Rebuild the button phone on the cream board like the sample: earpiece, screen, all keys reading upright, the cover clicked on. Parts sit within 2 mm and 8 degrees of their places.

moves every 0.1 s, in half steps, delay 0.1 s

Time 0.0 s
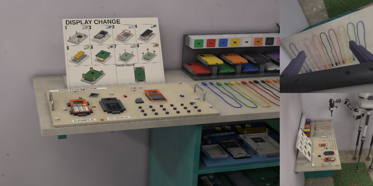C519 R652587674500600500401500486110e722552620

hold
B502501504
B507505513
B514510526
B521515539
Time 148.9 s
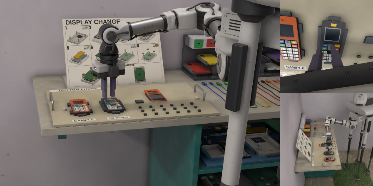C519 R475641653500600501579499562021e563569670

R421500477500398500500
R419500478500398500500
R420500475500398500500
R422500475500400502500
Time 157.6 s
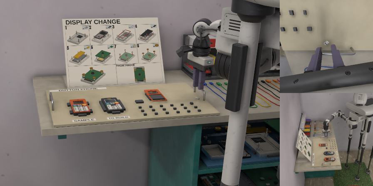C519 R563639681501600500453500588024e644575641

hold
R498512500
R498524500500498500500
R500532500
R500534498
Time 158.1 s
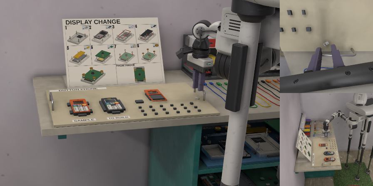C519 R563642681501600501453500588024e644576641

R500532498
R500526500e497522505
R500518500e498514502
R500512500e497510503
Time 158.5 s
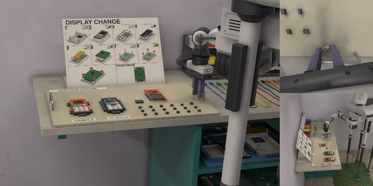C519 R563648681501600500453500588024e644580642

R500506500
hold
hold
R500500500500500500486
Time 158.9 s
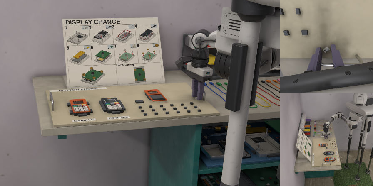C519 R563650681501600500453500588024e644581642

hold
hold
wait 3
R500498500500500500494
hold
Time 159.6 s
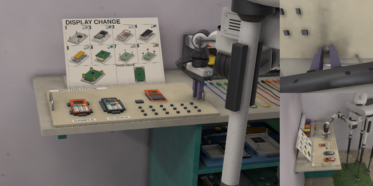C519 R563650681501600500453500588016e644581642

R500500500
hold
hold
R500500500500500500510
R500500500500500500508
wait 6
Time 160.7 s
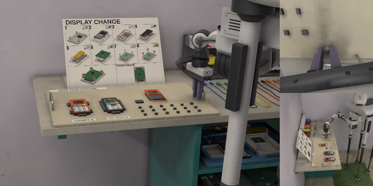C519 R563650681501600500453500588016e644581642

hold
hold
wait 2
R500502500500500500486
hold
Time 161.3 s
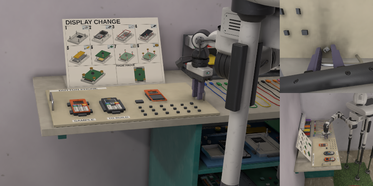C519 R563650681501600500453500588018e644581642

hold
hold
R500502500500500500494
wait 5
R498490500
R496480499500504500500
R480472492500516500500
